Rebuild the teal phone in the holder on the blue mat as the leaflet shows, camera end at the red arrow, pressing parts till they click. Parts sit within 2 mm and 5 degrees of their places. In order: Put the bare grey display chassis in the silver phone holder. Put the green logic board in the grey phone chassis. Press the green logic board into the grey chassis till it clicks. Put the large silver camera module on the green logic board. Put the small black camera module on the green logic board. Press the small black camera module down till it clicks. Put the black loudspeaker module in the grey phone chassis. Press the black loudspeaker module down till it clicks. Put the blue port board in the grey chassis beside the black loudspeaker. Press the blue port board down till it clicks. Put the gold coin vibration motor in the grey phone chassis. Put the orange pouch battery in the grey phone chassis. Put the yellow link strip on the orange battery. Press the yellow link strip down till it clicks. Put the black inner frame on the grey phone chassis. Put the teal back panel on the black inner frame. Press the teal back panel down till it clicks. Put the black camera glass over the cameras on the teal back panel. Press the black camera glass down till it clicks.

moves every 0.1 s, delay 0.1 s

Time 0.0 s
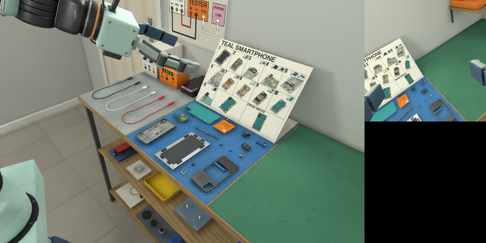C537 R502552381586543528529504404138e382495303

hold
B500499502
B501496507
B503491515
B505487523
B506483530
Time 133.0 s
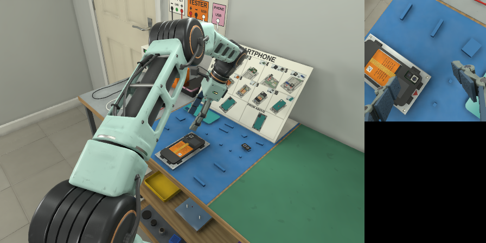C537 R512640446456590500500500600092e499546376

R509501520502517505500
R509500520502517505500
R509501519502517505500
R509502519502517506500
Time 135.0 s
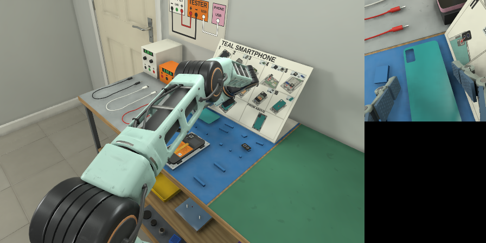C537 R523651479454575549573500568092e510567377

R497507502500501500492
R498507502
R499504501501500500500
hold
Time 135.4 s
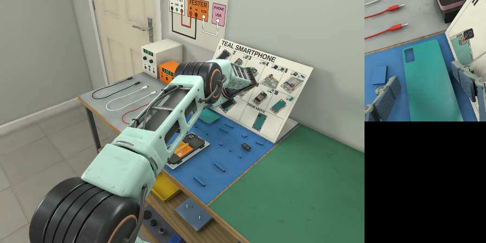C537 R522653480455575549574500568087e509568378

R500500500500500500500
hold
R500501500500500500487
hold
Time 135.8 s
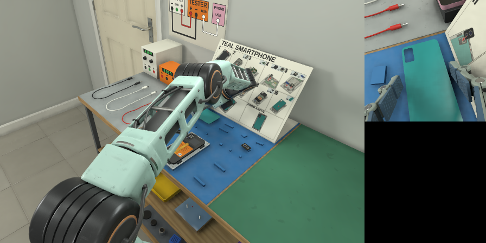C537 R522654480455574549573500568084e509568378

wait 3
R500500500500500500495
hold
hold
R499492498
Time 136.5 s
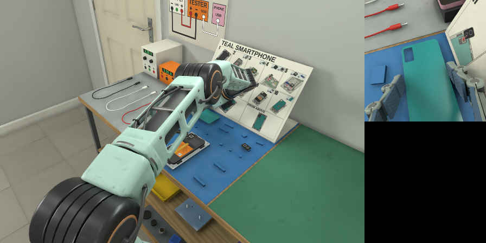C537 R522654480455574549574500568076e509568378

R498484494500501500500
R495479485500504500500
R492480477499508500500
R491484477499513500500
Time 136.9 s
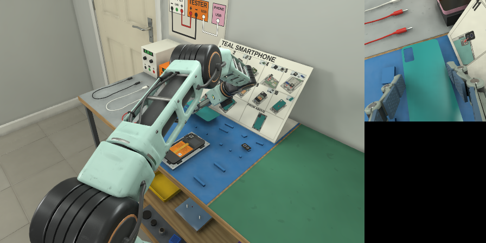C537 R521647476457574552577499564076e508557376

R492491481499516500500e489454484
R492495482499517500500
R494495482499516500500
R493496482499516500500
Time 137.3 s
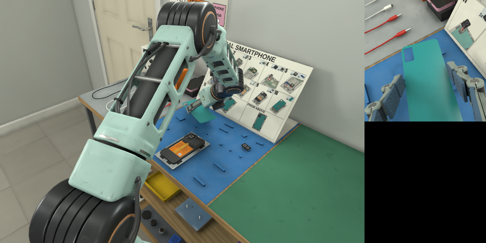C537 R518643467471574561590499543076e502535369

R493497482499517500500
R492497481500517500500
R492497480500517500500
R492499480499517500500
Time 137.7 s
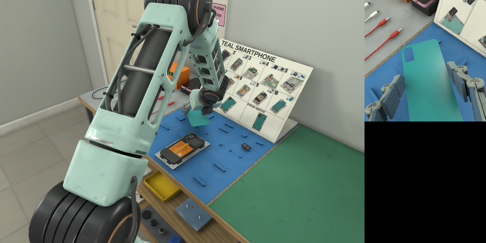C537 R514641459488574567598499518076e499524362

R492500480499517500500
R492500479499517500500
R493500480499517500500
R493500481500518500500
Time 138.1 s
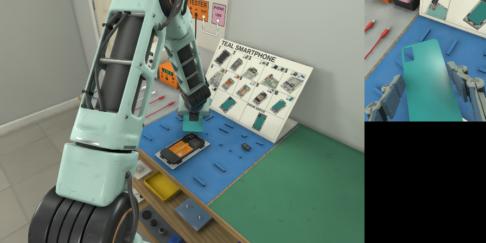C537 R511641450505574567600500493076e487516360

R493500481500519499500
R493500481500518499500
R494501482500518499500
R494502482500518499500
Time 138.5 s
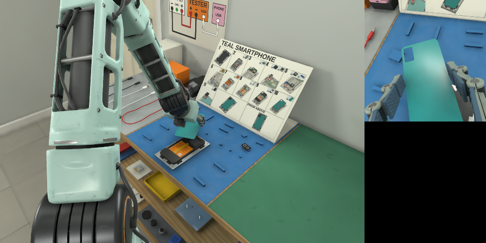C537 R508641441522574563594500467076e467514361

R493502483500518499500
R494502484500518500500
R494503484500518500500
R494505483500518499500
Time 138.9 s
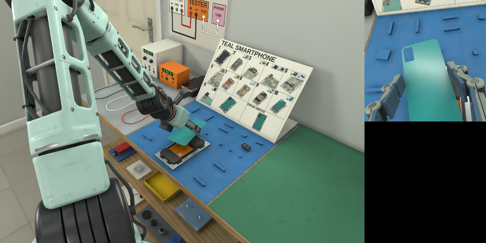C537 R505642433538575555582500443076e447517360

R493507481500517499500
R492511479500511499500
R492515478500506499500
R495515485
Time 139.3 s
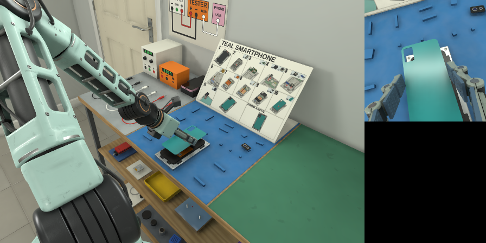C537 R501646424549574546569500428076e428524357

R498512493
R500507498
R500503499
hold
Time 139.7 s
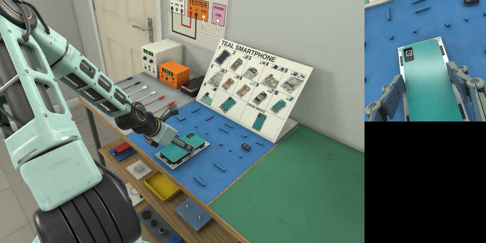C537 R500650421550574545568499427076e424528358

hold
hold
R499500501e503498500
hold
R500500500
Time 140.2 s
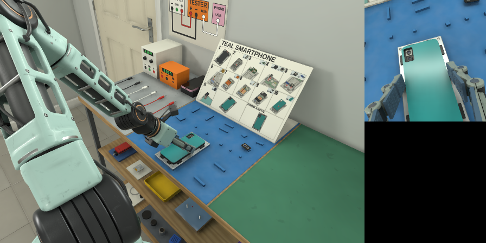C537 R500651421550574545568499427076e425528358

hold
hold
R500500500500500500514
R500500500500500500507
hold
